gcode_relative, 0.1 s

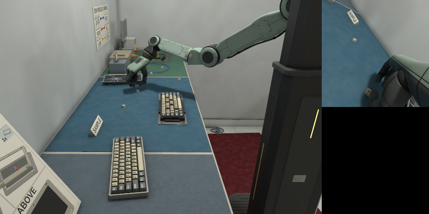R 414 649 30, 3 7 -100, -52 85 4, 11, tips 22 35 129, 23 78 131, 8 53 90, -13 48 80. Base. Camera -941 527 505, 91 -1 -41, -1 -100 0

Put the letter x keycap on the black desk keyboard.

G91 G1 X0.4 Y0.4 Z-6.6 A-1.1 B0.5 C0.0 S10.8
